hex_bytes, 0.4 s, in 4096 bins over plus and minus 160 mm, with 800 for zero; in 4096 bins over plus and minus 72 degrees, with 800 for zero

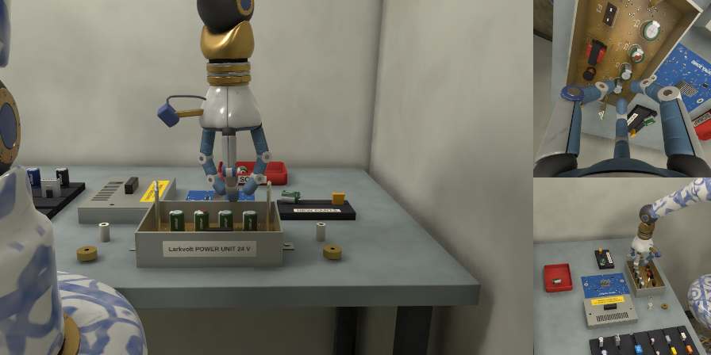R -44 191 640, 4 100 2, 2 -2 100, 26, tips 0 -20 146, 17 11 146, -19 10 147. Base. Camera 274, 0 26 96, 100 -2 0

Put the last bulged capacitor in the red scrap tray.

A117DB8598118387A6CE78007F1809800800800800800800800800800
